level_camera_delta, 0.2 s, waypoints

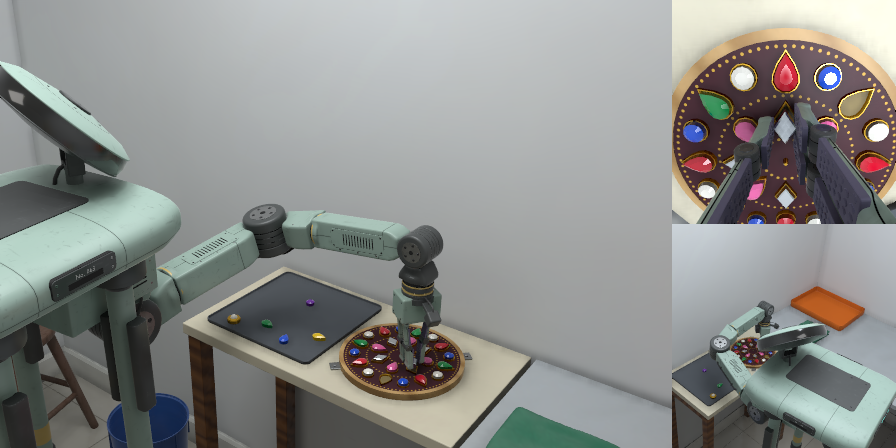R 173 863 1292, 1 100 0, -94 0 -33, 18. Base. Camera 913, 1 41 91, 100 -2 0

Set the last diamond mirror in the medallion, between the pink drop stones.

R499510501500499501497 B500500500
